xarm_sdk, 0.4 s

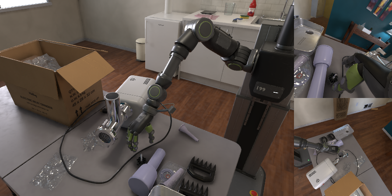R 557 -361 97, 13 22 -97, 92 -40 3, 67, tips 16 8 114, 25 90 113, 6 92 115, -11 93 111, -29 91 94. Camera 996 -48 681, -69 -46 -56, -55 83 0
arm.set_servo_cartesian([557.2, -360.7, 96.8, 178.1, -14.8, 66.8])
arm.set_gripper_position(681)
arm.move_thumb(16.3, 7.8, 113.6)
arm.move_index(24.9, 89.6, 112.6)
arm.move_middle(6.2, 92.2, 114.5)
arm.move_ring(-11.2, 92.6, 111.5)
arm.move_little(-28.7, 90.8, 94.2)

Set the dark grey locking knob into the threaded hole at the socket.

arm.set_servo_cartesian([563.3, -352.8, 76.6, 180.2, -25.0, 62.4])
arm.set_gripper_position(684)
arm.move_thumb(16.2, 7.4, 113.6)
arm.move_index(25.0, 91.4, 112.8)
arm.move_middle(6.1, 92.0, 114.5)
arm.move_ring(-11.3, 92.5, 111.5)
arm.move_little(-28.8, 90.6, 94.3)
